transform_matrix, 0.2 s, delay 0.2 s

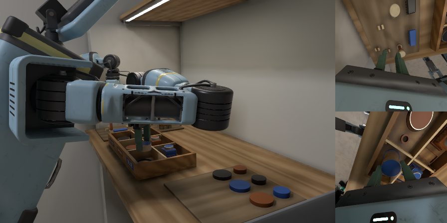R 353 -126 83, -1 1 -100, 84 53 0, 50. L 491 353 154, 0 0 -100, -64 -77 0, 24. Base. Camera -84 -843 358, 59 78 -19, 79 -61 -4
right matrix: -0.535 0.845 -0.009 0.353 0.845 0.535 0.005 -0.126 0.009 -0.005 -1.000 0.083; gripper: 0.050
left matrix: 0.772 -0.636 -0.003 0.491 -0.636 -0.772 0.004 0.353 -0.005 -0.001 -1.000 0.154; gripper: 0.024
base: 0.000 0.000 0.000

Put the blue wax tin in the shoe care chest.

right matrix: -0.536 0.844 -0.008 0.353 0.844 0.536 0.007 -0.124 0.010 -0.003 -1.000 0.080; gripper: 0.040
left matrix: 0.772 -0.636 -0.004 0.491 -0.636 -0.772 0.003 0.353 -0.005 0.000 -1.000 0.154
